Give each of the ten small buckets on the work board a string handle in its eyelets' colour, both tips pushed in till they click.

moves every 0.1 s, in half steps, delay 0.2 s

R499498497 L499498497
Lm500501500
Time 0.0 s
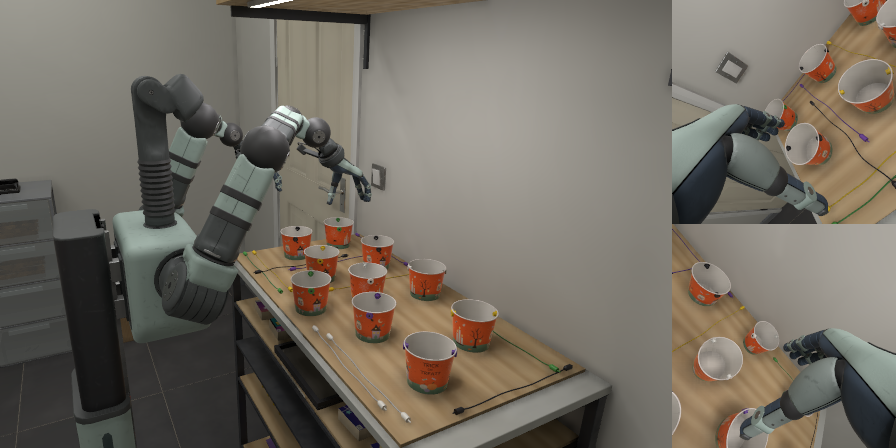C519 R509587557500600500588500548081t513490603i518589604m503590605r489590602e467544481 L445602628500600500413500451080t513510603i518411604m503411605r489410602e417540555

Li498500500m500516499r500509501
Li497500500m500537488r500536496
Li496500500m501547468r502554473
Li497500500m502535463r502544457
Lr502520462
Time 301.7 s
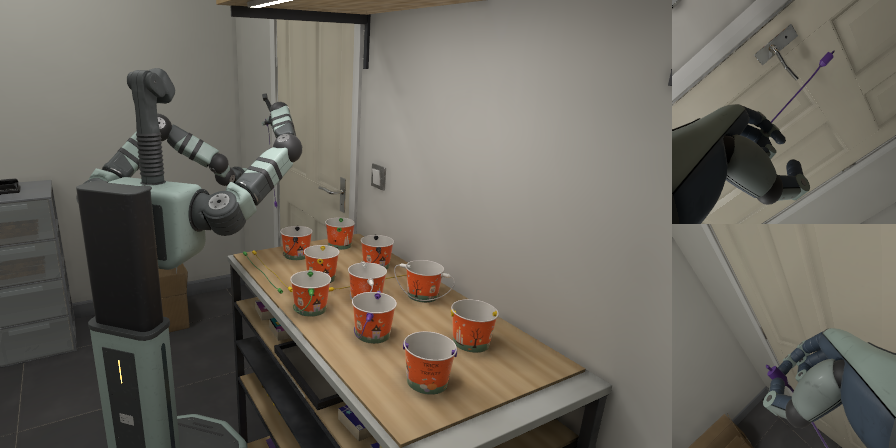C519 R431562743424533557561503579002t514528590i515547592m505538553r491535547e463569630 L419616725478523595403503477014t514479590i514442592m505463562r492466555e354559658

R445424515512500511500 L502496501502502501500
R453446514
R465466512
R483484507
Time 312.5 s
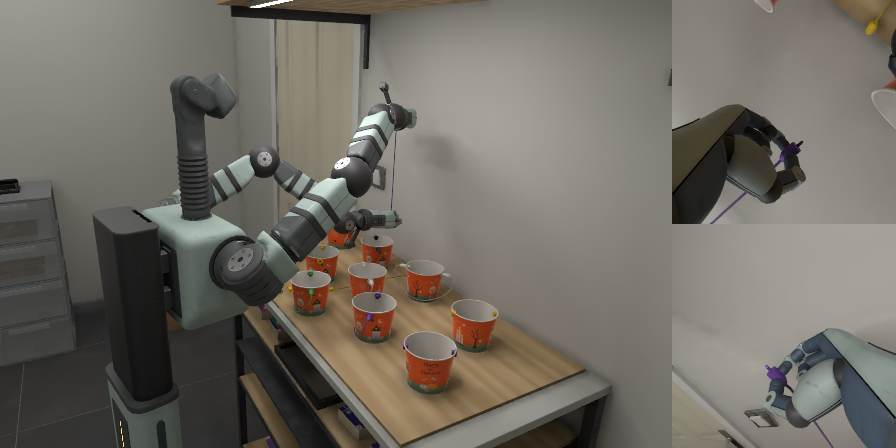C519 R546542623467517593594500533002t515527590i516546592m505538552r491536547e509564514 L547622624537508593407503537001t515472590i516454592m505462553r492465547e450570586

B500490490
B500490490
B500490491
B500491491
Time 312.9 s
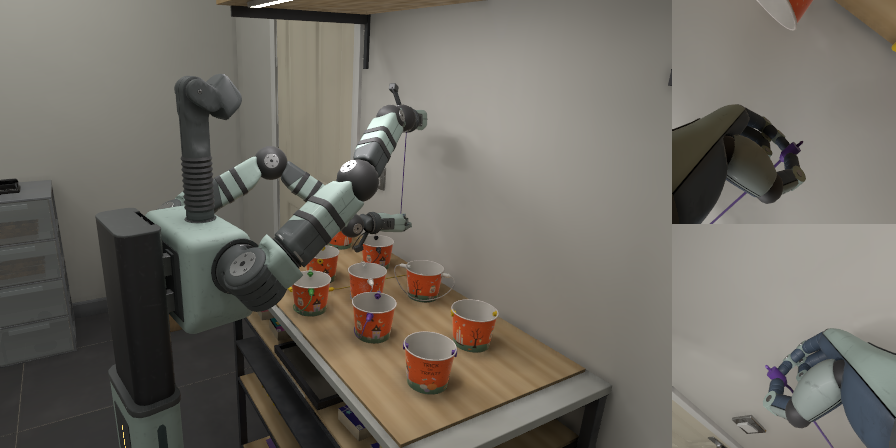C519 R552542616470517594595500531002t514527590i516546592m505538552r491536547e512564507 L553622617540508592408503539001t515472590i516454592m505462553r492465547e456570582

B500492492
B500493492
B500494494
B500495495
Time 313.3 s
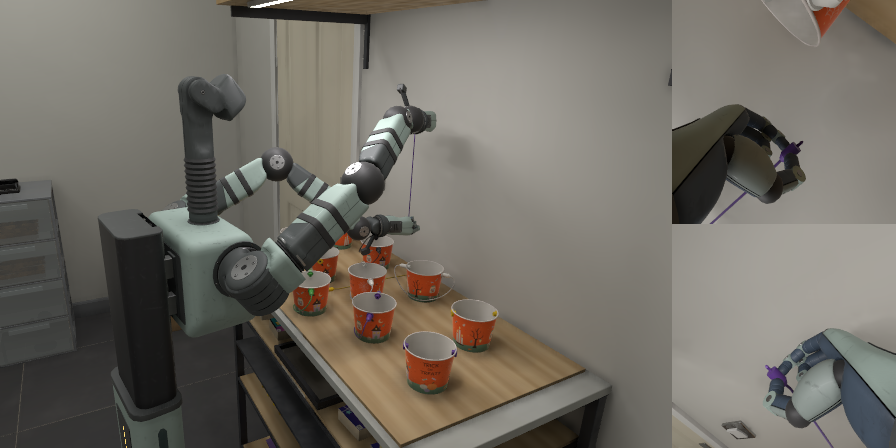C519 R558542609472517595596500528002t515527590i516546592m505538552r491536547e514564502 L559622609542508590409503542001t515472590i516454592m505462553r492465547e460570578

B500495496
B500496496
hold
B500499498
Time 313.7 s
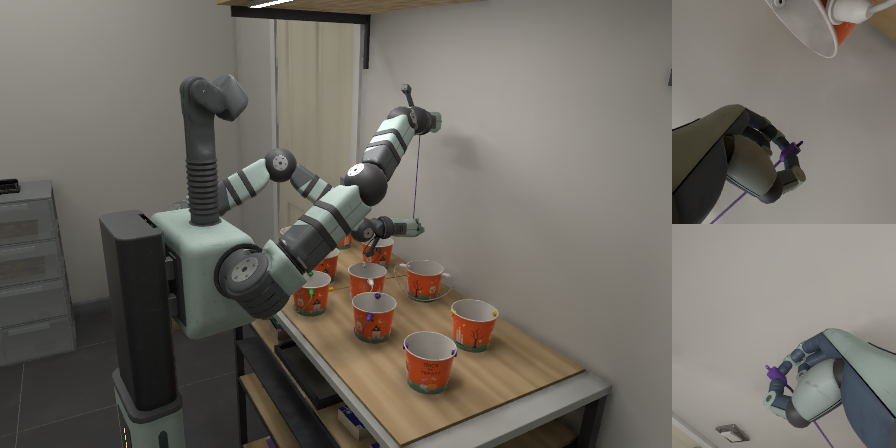C519 R560542605474517595596500527002t514527590i516546592m505538552r491536547e516564498 L562622606543508590410503543001t515472590i516454592m505462553r492465547e463570575

hold
hold
Rt500511495
hold
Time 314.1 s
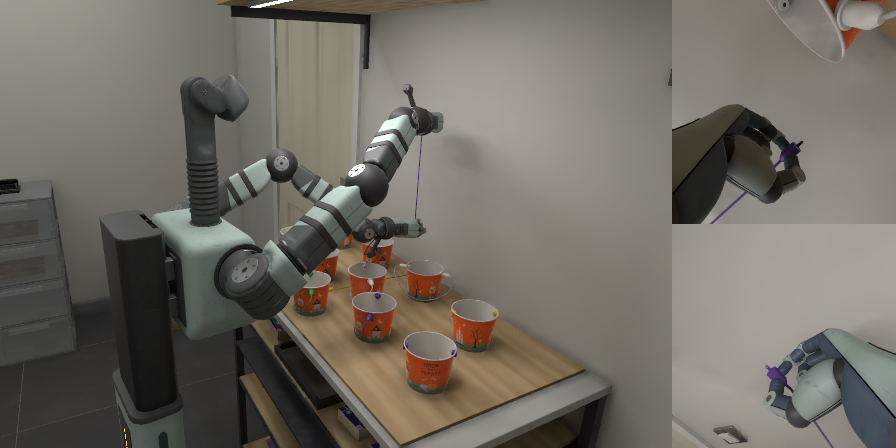C519 R561542604474517595597500526002t515527590i516546592m505538552r491536547e516564497 L563622604544508589410503544001t515472590i516454592m505462553r492465547e464570574

hold
hold
hold
hold
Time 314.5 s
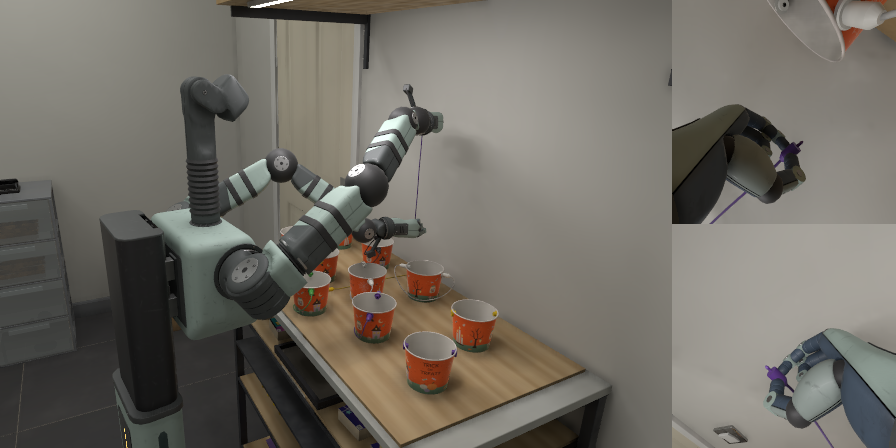C519 R561542604474517595597500526002t514527590i516546592m505538552r491536547e516564497 L563622604544508589410503544001t515472590i516454592m505462553r492465547e464570574

hold
hold
hold
hold
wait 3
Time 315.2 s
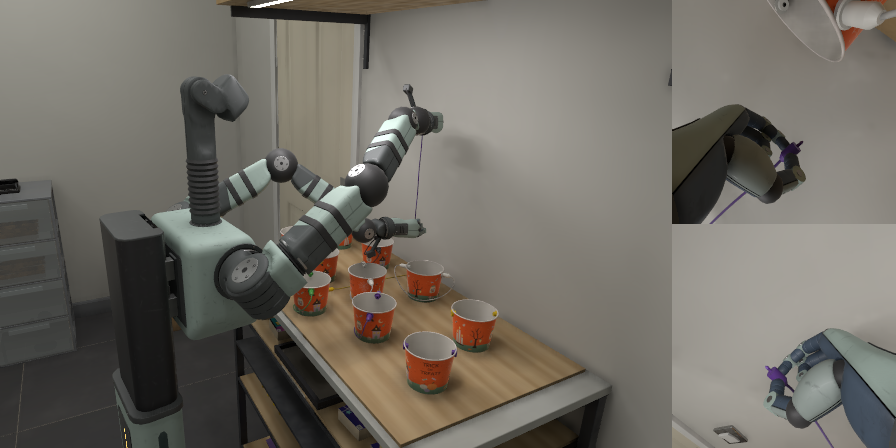C519 R561542604474517595597500526002t514527590i516546592m505538552r491536547e516564497 L563622604544508589410503544001t515472590i516454592m505462553r492465547e463570574

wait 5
B500496496
B498485485
B496470470
B494457458
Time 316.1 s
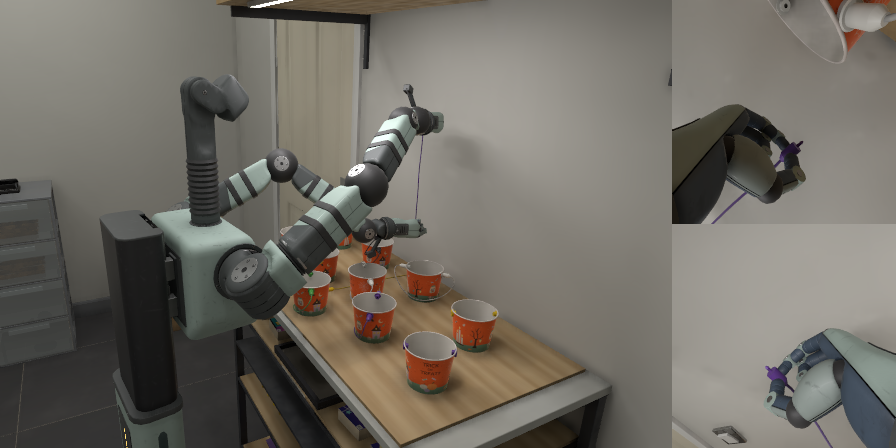C519 R562542603475518595597500525002t514527590i516546592m505538552r491536547e516564496 L563622603545508589411504545001t515472590i516454592m505462553r492465547e464570574

B493452452
B494454455
B495465465
B497480480
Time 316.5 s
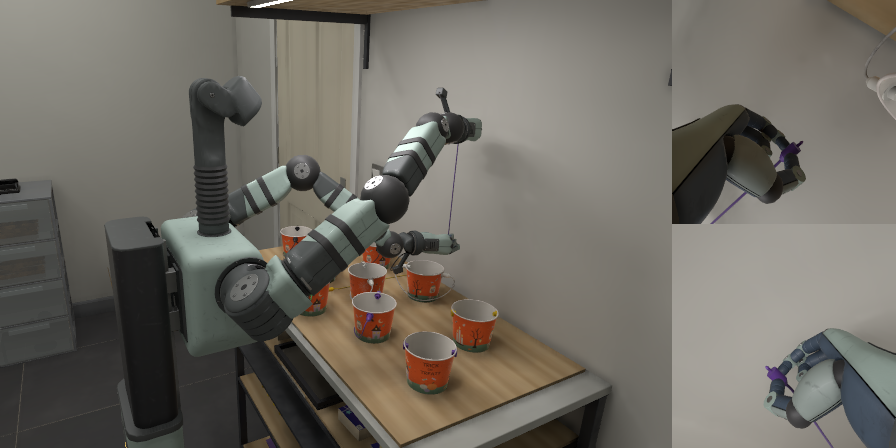C519 R583542566487517598599501513002t514527590i516546592m505538552r491536547e523564471 L584622567555508583417503555001t515472590i516454592m505462553r492465547e479571554

B499491489
B501486485
B502472471
B502459459
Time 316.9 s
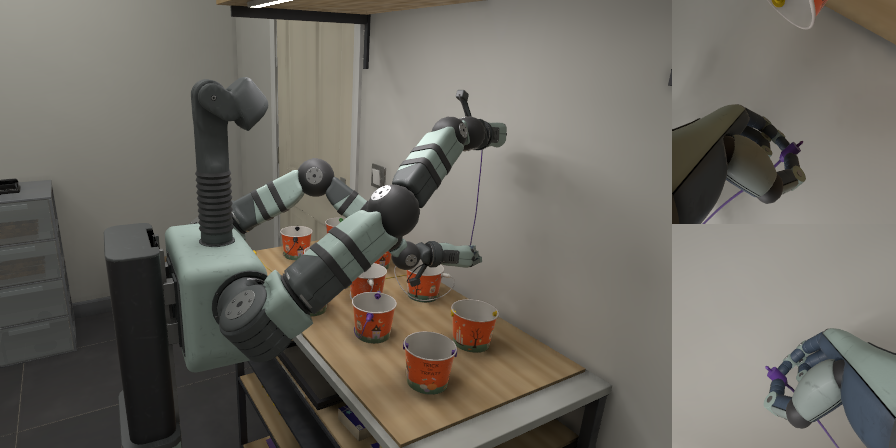C519 R589541551492518598600500508002t514527590i516546592m505538552r491536547e525564456 L591621551560508580420504560001t515472590i516454592m505462553r492465547e488570541

B502453452
B502454454
B502464464
B501479480
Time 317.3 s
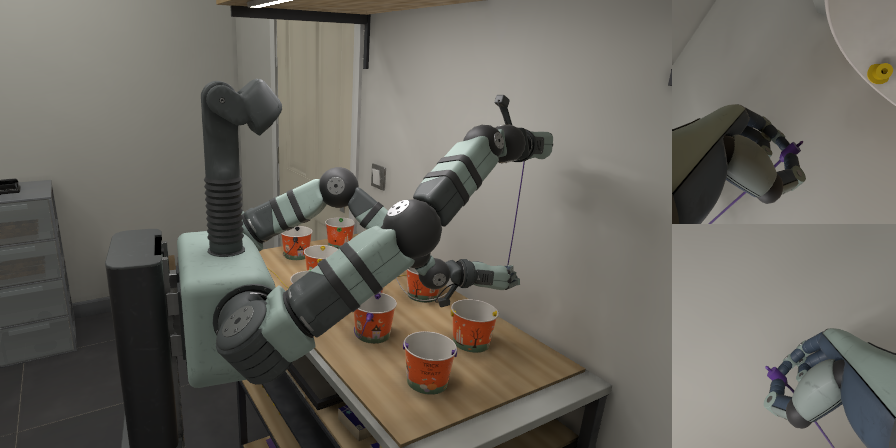C519 R607542513505517598600501495002t514527590i516546592m505538552r491536547e530564431 L608622514569508572428503569001t515472590i516454592m505462553r492465547e501571520

hold
hold
hold
hold
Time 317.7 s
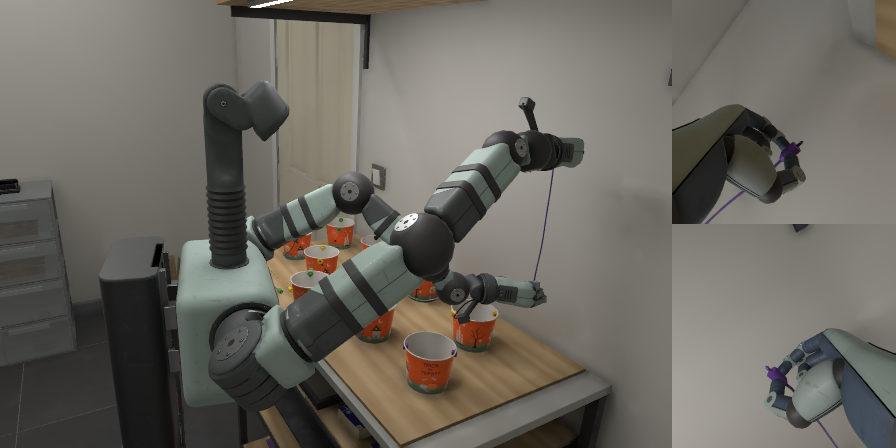C519 R610541500509517598600500490002t514527590i516546592m505538552r491536547e530564416 L612621499573508568431503573001t515472590i516454592m505462553r492465547e509570506

hold
hold
hold
hold
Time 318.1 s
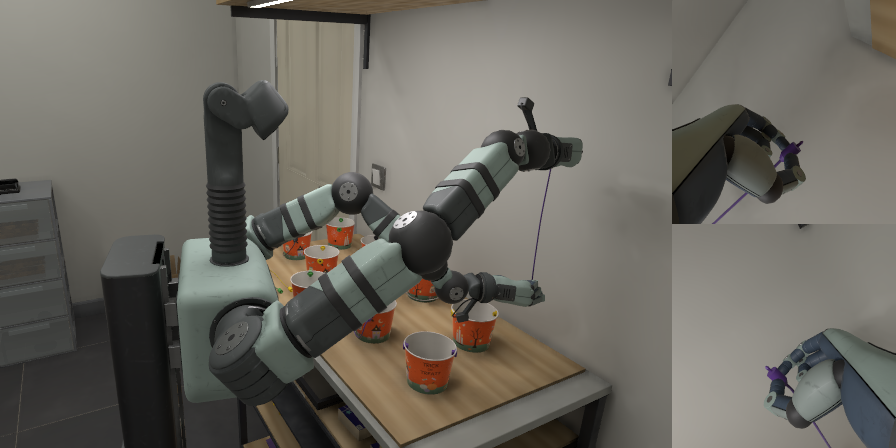C519 R611542500510517598600500490002t514527590i516546592m505538552r491536547e531564416 L612622500573508568432503573001t515472590i516454592m505462553r492465547e509570507

hold
hold
hold
hold
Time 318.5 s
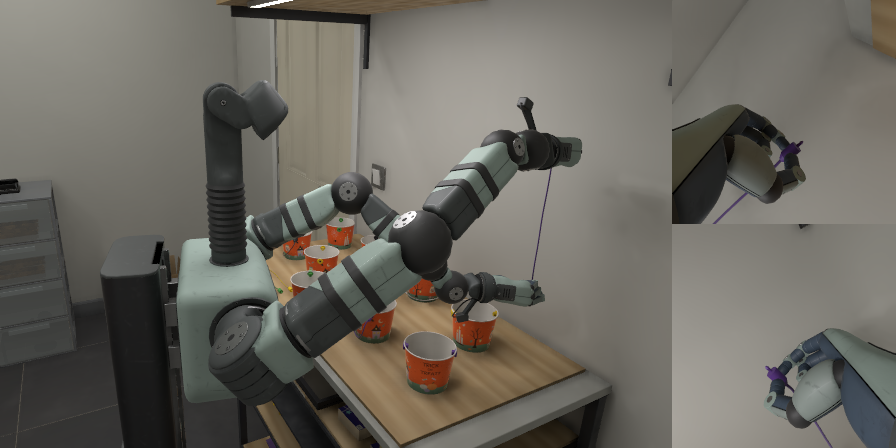C519 R611542500510517598600500490002t514527590i516546592m505538552r491536547e531564416 L612622500573508568432503573001t515472590i516454592m505462553r492465547e509570506

hold
hold
hold
hold
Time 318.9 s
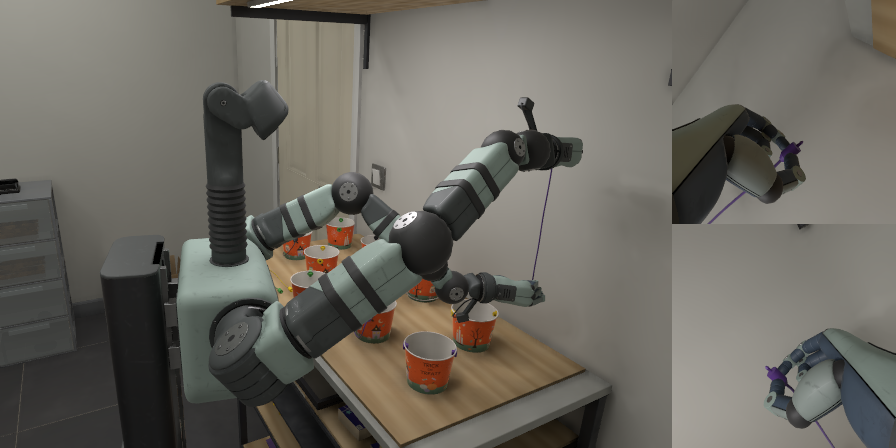C519 R611542500510517598600500490002t514527590i516546592m505538552r491536547e531564416 L612622500573508568432503573001t515472590i516454592m505462553r492465547e509570506

hold
hold
hold
Rt502510496
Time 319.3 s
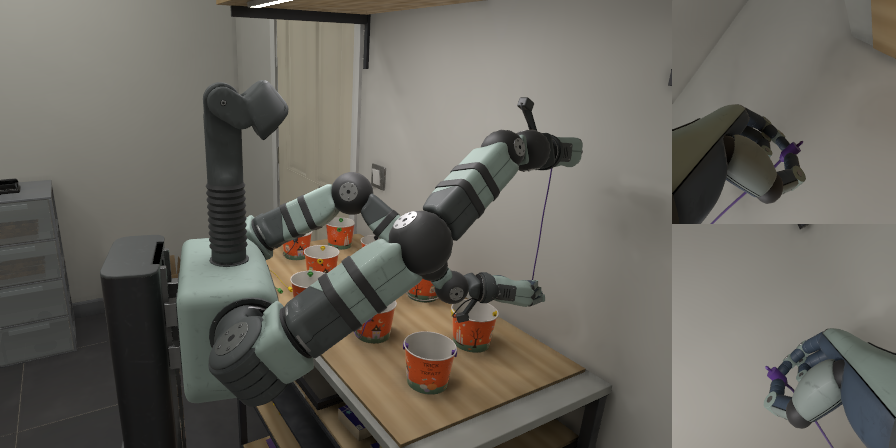C519 R611542500510517598600500490002t514527590i516546592m505538552r491536547e531564416 L612622500573508568432503573001t515472590i516454592m505462553r492465547e509570506

hold
hold
hold
Lt500489495r500499500
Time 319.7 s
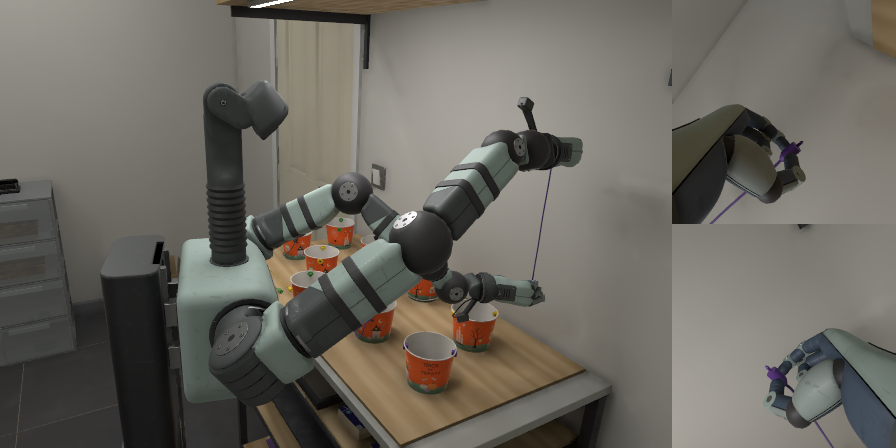C519 R611542500510517598600500490002t514527590i516546592m505538552r491536547e531564416 L612622500573508568432503573001t515472590i516454592m505462553r492465547e509570506

hold
hold
hold
hold
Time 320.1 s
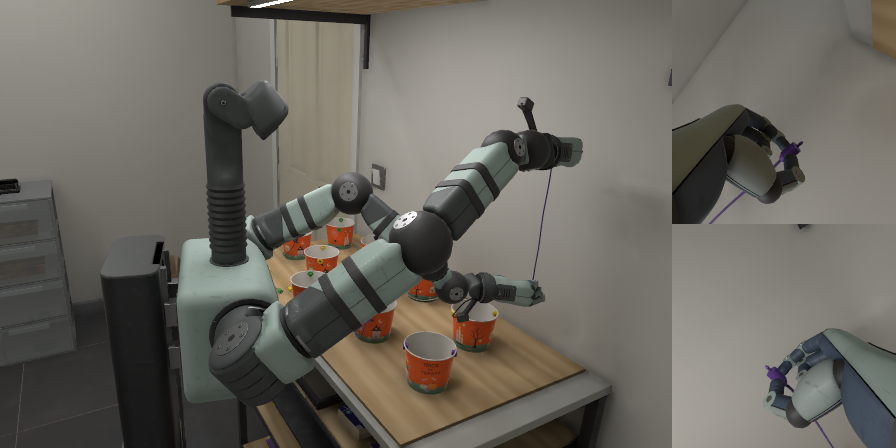C519 R611542500510517598600500490002t514527590i516546592m505538552r491536547e531564416 L612622500573508568432503573001t515472590i516454592m505462553r492464547e509570506

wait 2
R501520507496494496500 L477490497490496502500
R509544513492486489500t502515493i504485488 L454480495480492504500t502485493i503514490
R514566516489480486500t502516492 L437470493473488504500t502485492i503515489
R514574516488476485500t502517492i504483487 L428468491469486504500t502483491i503516488
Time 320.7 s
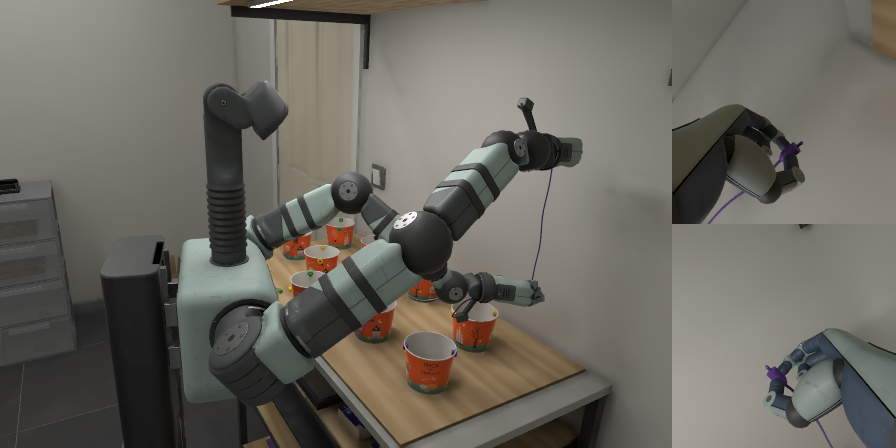C519 R611543500508518598600499492002t514527590i516546592m505538552r491536547e531564416 L611621499572510569431505572001t514472590i516454592m505462553r492464547e508569507

R511578514486476484500 L428468491466486505500
R508576511486476484500 L433470495464484504500
R503572504486476484500 L440474499464484504500
R499568497486476484500 L447478503463484506500
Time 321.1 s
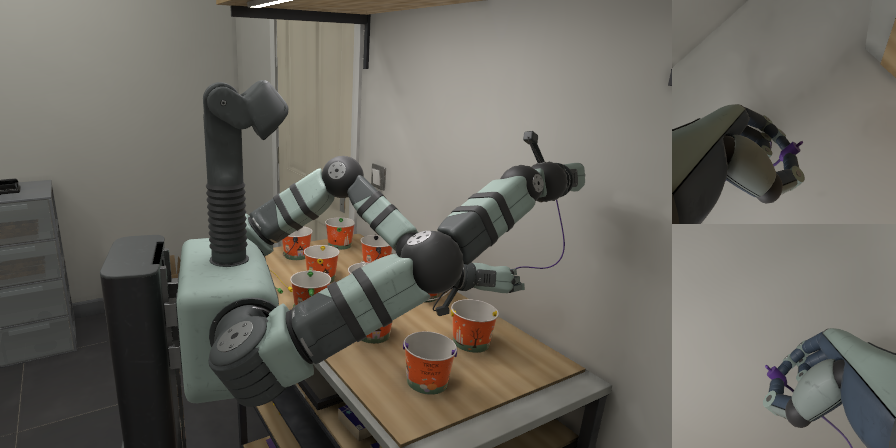C519 R615558504495527596599488508002t514528591i516546592m505538552r491536547e536573417 L597616498565528570425517563001t514472590i516454592m505462553r492464547e503562513

R496566491488478485500 L453480503463482506500
R492562489488478485500 L457484505466482505500
R488560485488478485500 L463488506466482505500
R486556479488478485500 L467490508466480505500e484484501
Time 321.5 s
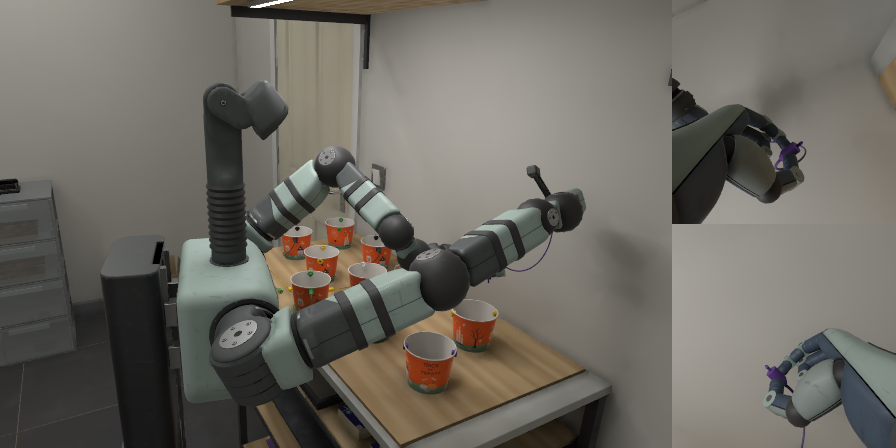C519 R615574504483538591594479526002t514528591i516546592m505538552r491536547e539580417 L585612498556549567417529547001t514471590i516454592m505462553r492464547e499558517

R482554478487480487500 L471494508468480506500e477474488
R481552475487480487500 L471494508468480506500e478476491
R478548473487480487500 L473496509468480506500e479480494
R476548472487482487500 L477498511468478506500e485486499
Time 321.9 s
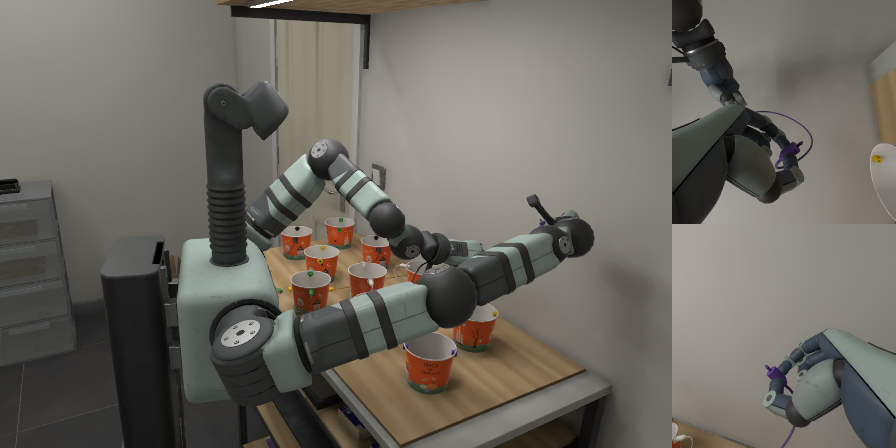C519 R613585500475547585587473541002t514528591i516546592m505538552r491536547e541584414 L579610499546564561411535530001t514471590i516454592m505462553r492464547e495554518

R474546471488482487500 L481500511468478506500e493494505
R473544469488482487500 L484502510468478506500e493496505
R473542469486482488500 L484506510470476507500e492494498
R472540466486484488500 L483506507470476505500
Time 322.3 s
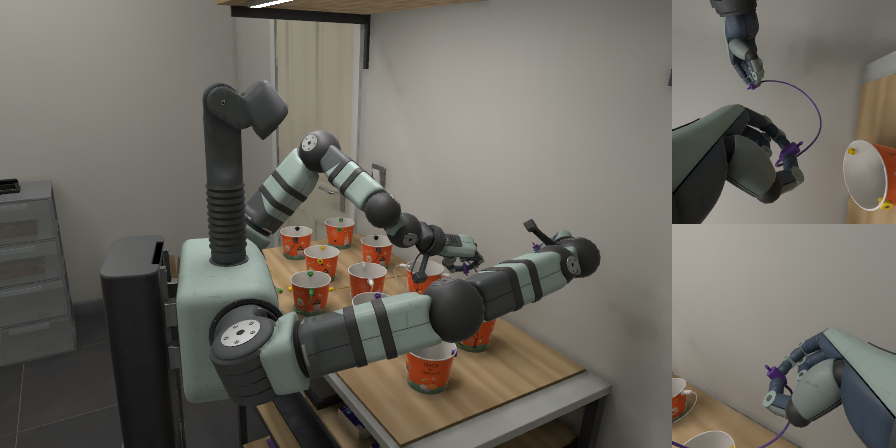C519 R609597494469559575576469557002t514528591i516546592m505538552r491536547e543586407 L573610500533581548407535504001t514471590i516454592m505462553r492464547e491550518

R471536465487484487500 L484506505470476505500
R469536464487484487500 L484508505471474508500e502502501
R468534466486486488500 L484510505471474508500e499498493
R468532466488486489500 L486510502472474506500e501500494
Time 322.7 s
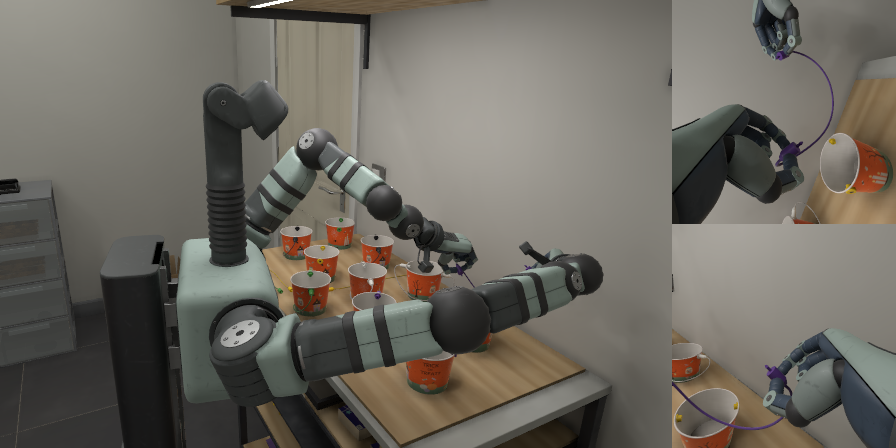C519 R605606487466567566567468567002t514528591i516546592m505538552r491536547e542586399 L571612501524590536406531483001t514471590i516454592m505462553r492464547e490549518

R468530466486486488500 L484512501474472507500e501500489
R468528466486486488500 L483514498475472510500t504484491e503500490
R467526468486488488500 L482514495475472510500e509504496
R468526470486488488500 L481516493475472510500e508504493
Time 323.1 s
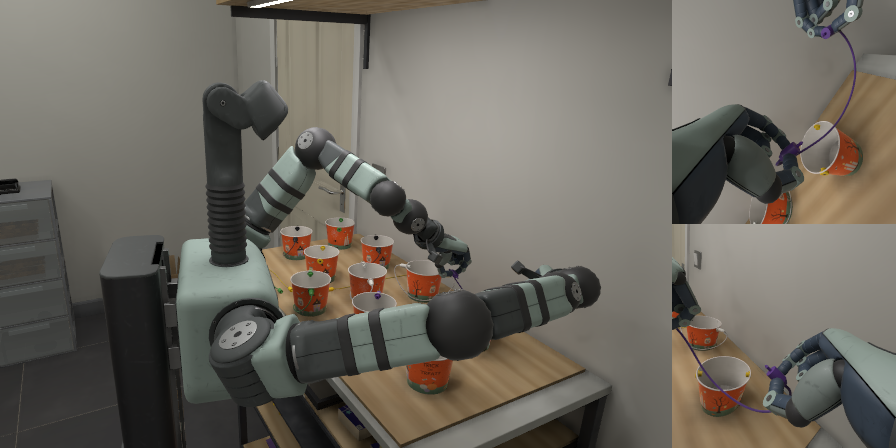C519 R598614478466577554555470578002t514528591i516546592m505538552r491536547e540583392 L567615501512598518411518457001t514471590i516454592m505462553r492464547e489549517

R470524471486488488500 L479516492475470510500e504502488
R470522471488490489500 L479516489477470511500
R470520471488490489500 L477516488479470512500
R471520474486490488500 L474518485479470512500e505504489
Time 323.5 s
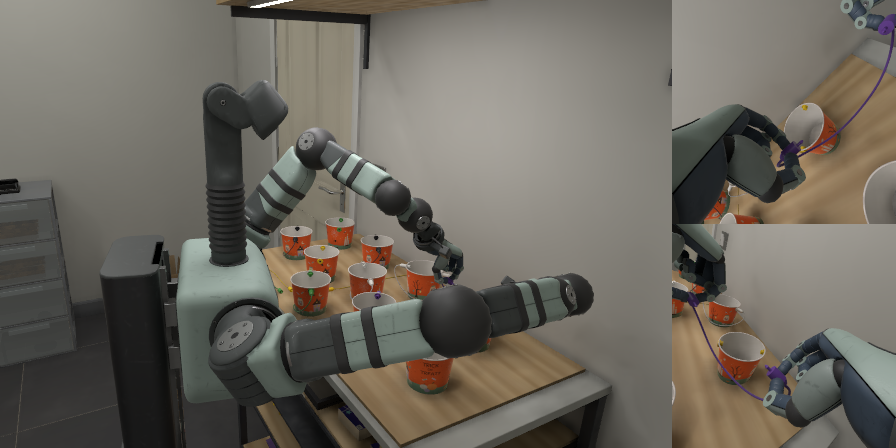C519 R592620472469584544547474584002t514528591i516546592m505538552r491536547e538579387 L564618499504600503420505440001t516472590i516454592m505462553r492464547e489549515

R471518477486490488500 L471518481479470512500e504502488
R472516479486492488500e489486490 L469516478479470512500
R473514482485492490500 L468516475480470512500
R474514485485494490500 L466518474480470512500e506504492
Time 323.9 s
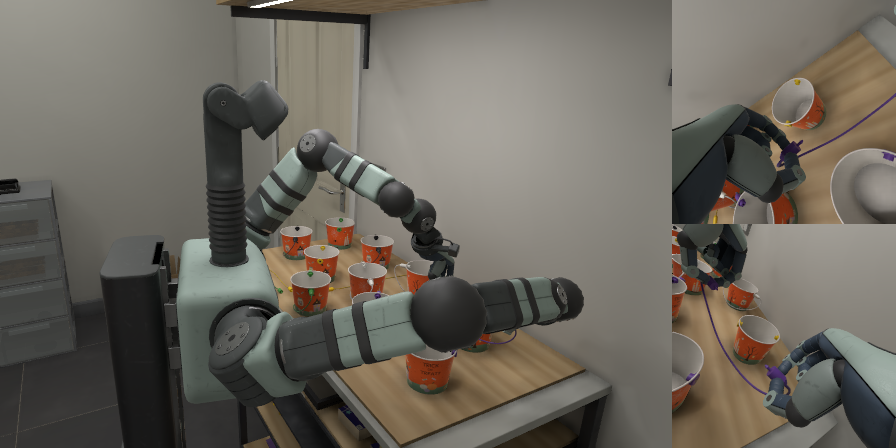C519 R587625466473590534539478590002t514528591i516546592m505538552r491536547e534574383 L559622496497599487436488424001t516472590i516454592m505462553r492464547e490549514

R475514487486494488500 L463518470480470512500e504502493
R475512487486494488500 L461516467479468514500
R478510491488494489500 L458516463481468515500
R480510495488494489500 L456518462481468515500e512510508
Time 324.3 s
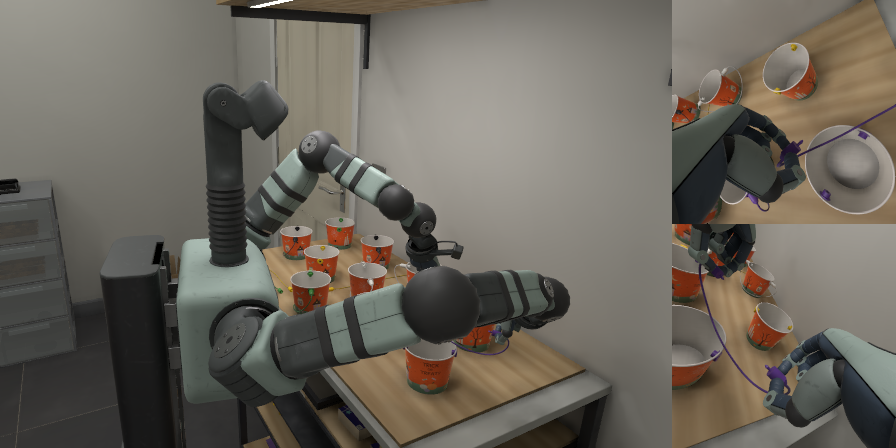C519 R582629461480596521532486594002t514528591i516546592m505538552r491536547e531570382 L552626488493595469459469414001t516472590i516454592m505462553r492464547e491550513

R482510495486494488500 L454518459481470515500e507506508
R484508496486496488500 L450516457481470515500e509508513
R484508501488496489500 L449514454481470515500
R486506502489498490500 L449514454482470513500
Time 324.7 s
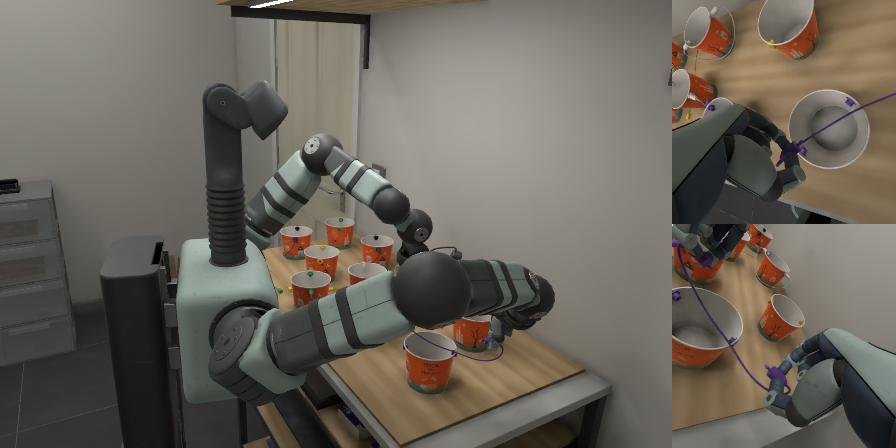C519 R578631459487599511527492596002t514528591i516546592m505538552r491536547e529565383 L543630479492589455483454413001t516472590i516454592m505462553r492464547e493551515

R487504503489498490500 L457512461486474511500
R490504502492498494500 L466508470488480510500
R495502502495498497500 L479504483
R497500501498500499500
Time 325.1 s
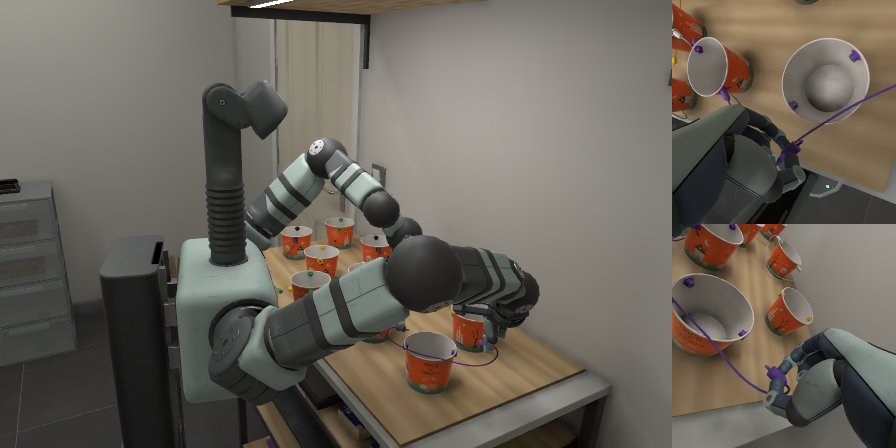C519 R576633459495600503525498597002t514528591i516546592m505538552r491536547e527561385 L534633469494582443506443418001t516472590i516454592m505462553r492464547e496555520

R497498501
hold
hold
hold
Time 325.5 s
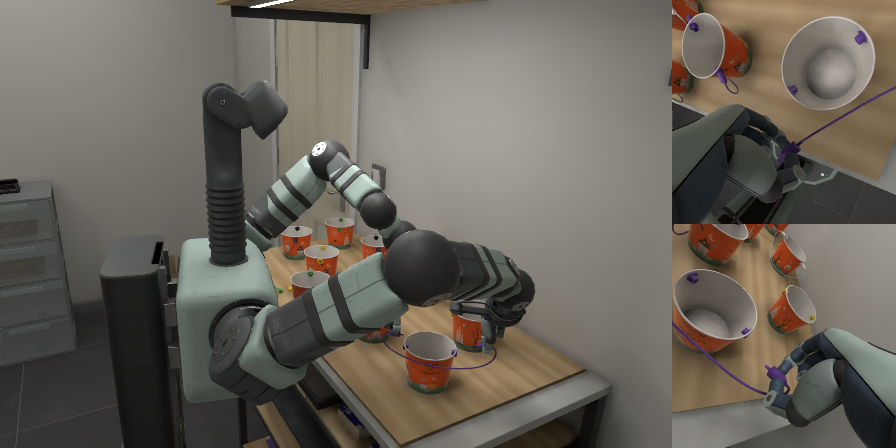C519 R576634459496600501524500597002t514528591i516546592m505538552r491536547e526561386 L531633467495580440511441420001t516472590i516454592m505462553r492464547e497556521

hold
R496496503
hold
hold
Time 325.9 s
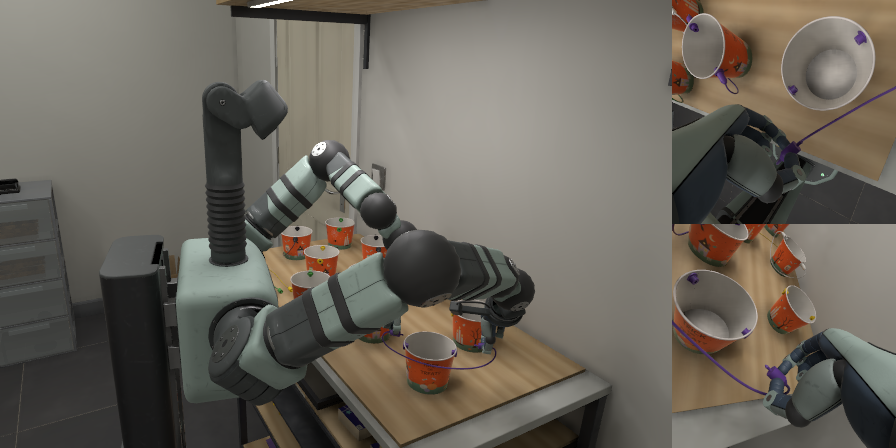C519 R576633459496600501524500597002t514528591i516546592m505538552r491536547e526561386 L532633467495580440511441420001t516472590i516454592m505462553r492464547e497556521

hold
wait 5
R496514509500502500500 L495516511497502492500
R495532518500506500500 L493536519497506483500
R494546526500508500500 L492550529496510476500
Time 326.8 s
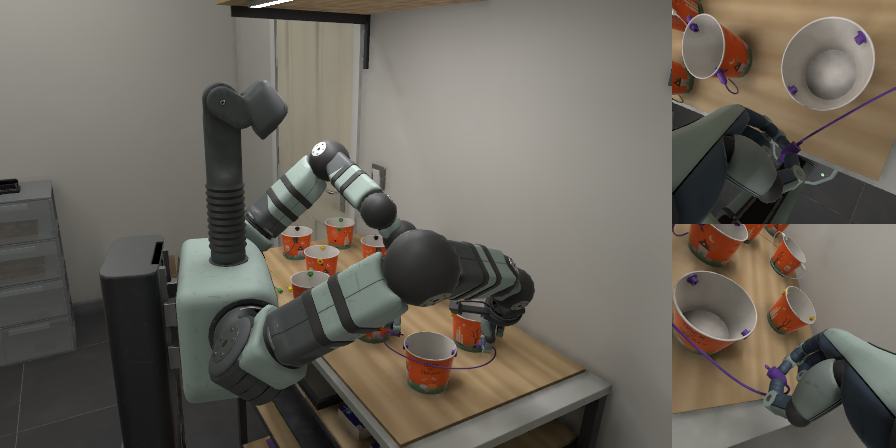C519 R575633459496600501524500597002t514528591i516546592m505538552r491536547e526560386 L532633467495580440511441420001t516472590i516454592m505462553r492464547e497556521

R495550533500510500500 L493556537495512475500
R495548545 L496550547496508482500
R495540554501504498500 L501542552498504490500
R495528551 L506530550500502496500
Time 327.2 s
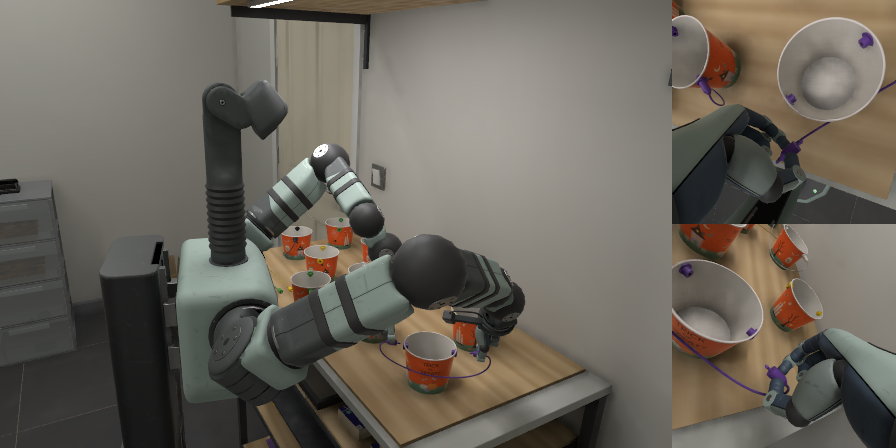C519 R575642463496600501529500596002t514528591i516546592m505538552r491536547e530564390 L531643472503579438497438421001t516472590i516454592m505462553r492464547e497559530

R495518542 L507518539
R495508524 L503508521
hold
hold
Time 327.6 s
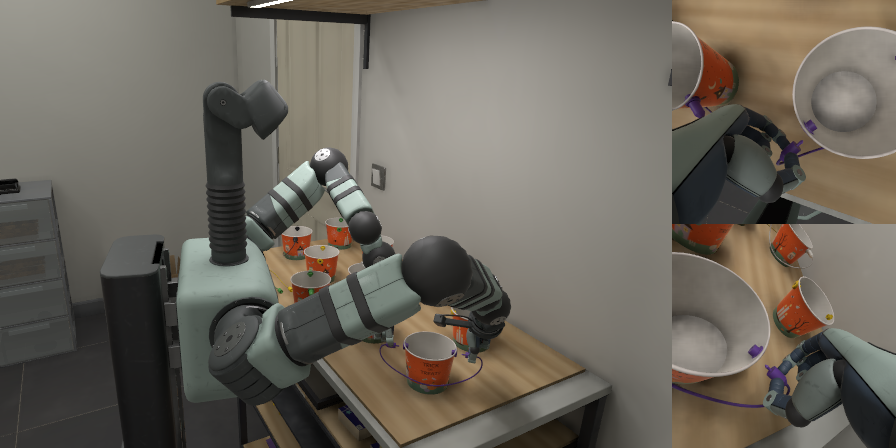C519 R574648473496600502531500595002t514528591i516546592m505538552r491536547e534567398 L532650481505578438492438422001t516472590i516454592m505462553r492464547e496563538

hold
hold
hold
R498498499 L499498502
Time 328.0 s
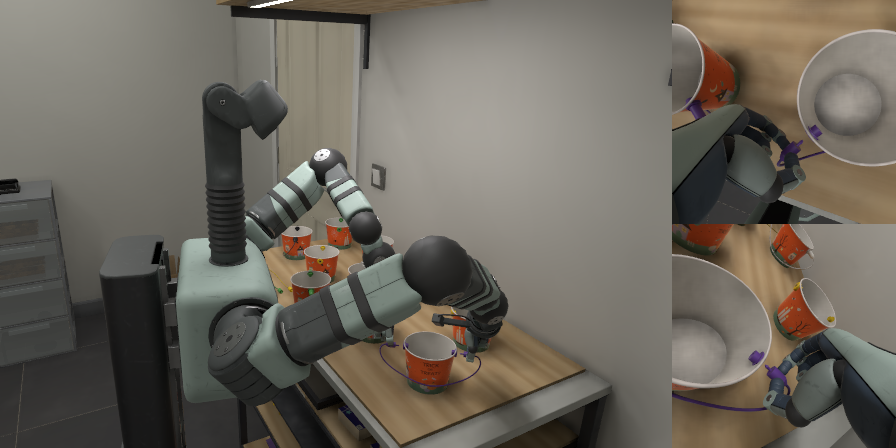C519 R574649475496600502531499595002t514528591i516546592m505538552r491536547e534567399 L532650483505578438492438422001t516472590i516454592m505462553r492464547e496563539

R499498497 L500498500
hold
hold
hold
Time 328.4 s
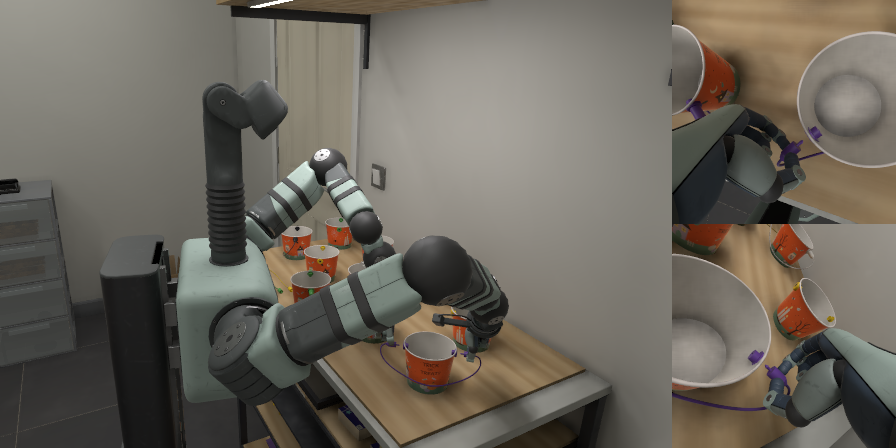C519 R574649475496600502531500595002t514528591i516546592m505538552r491536547e534567399 L533650483505578438492438422001t516472590i516454592m505462553r492464547e496563539

hold
hold
R493498501499500502500 L501498498499502497500
R488498501 L504498497
R487498503 L505498498
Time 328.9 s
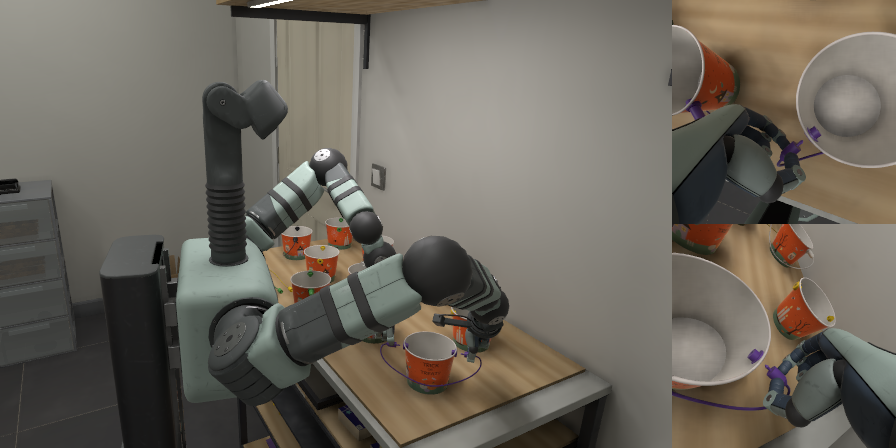C519 R574649475496600502531500595002t514528591i516546592m505538552r491536547e534567399 L533650483505578438492438422001t516472590i516454592m505462553r492464547e496563539

R490498502 L505500498
R487500503 L508500497
R487500503 L508498497501500498500
R490498502 L507498499
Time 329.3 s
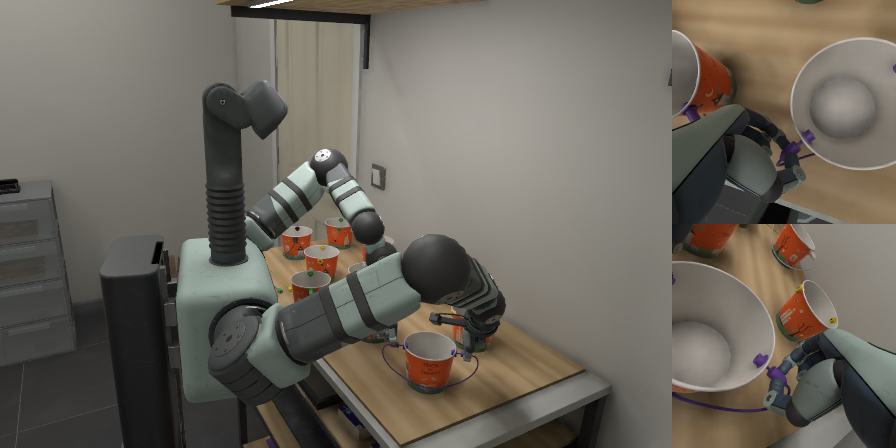C519 R572649475496600501531500595002t514528591i516546592m505538552r491536547e533567399 L534650483505578437491438422001t516472590i516454592m505462553r492464547e496564538

R490498502
hold
hold
hold
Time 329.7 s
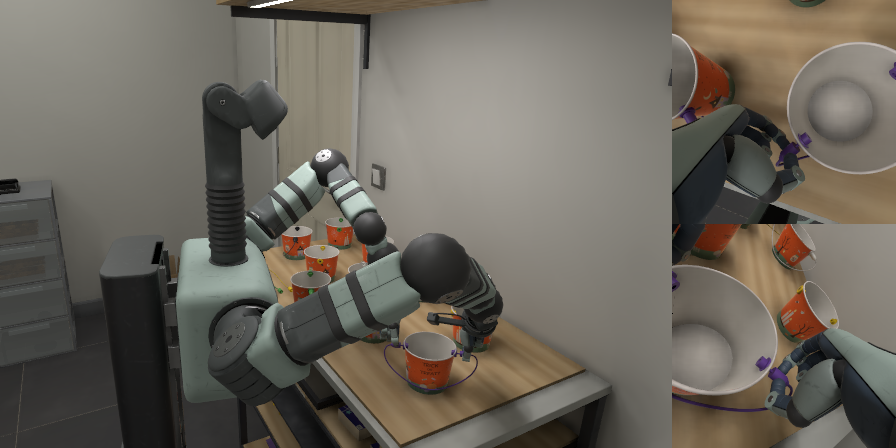C519 R572649475496600501532500595001t513528590i516546592m505538552r491536547e533566399 L535650482505578438490438422001t515472590i516454592m505462553r492464547e497564538

hold
hold
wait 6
R494500504487498504500 L503498499513500497500
R492502503479500507500 L503498499522502496500
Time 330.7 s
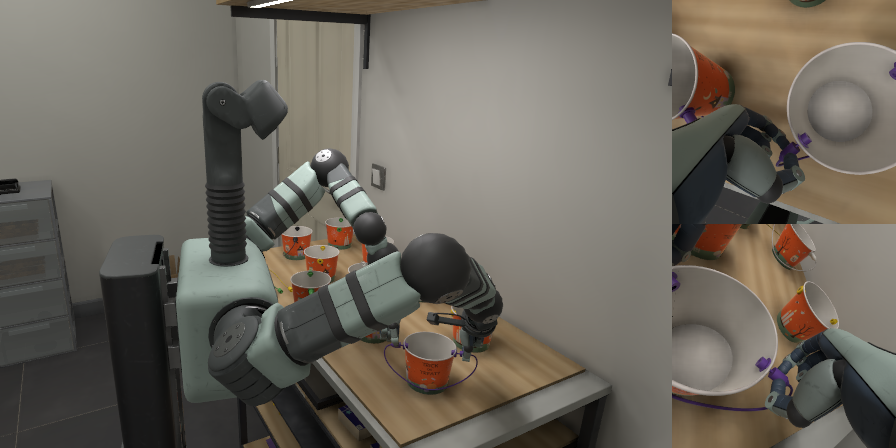C519 R572649475496600501532500595001t513528590i516546592m505538552r491536547e533566399 L535650482506578438490438422001t515472590i516454592m505462553r492464547e497564538

R490500502495500502500 L504498497507502499500e508502484
R488500501518500496500 L505498498482500504500
R488500501530500493500 L507500499469500509500
R487502503530500495500 L507500499470500507500
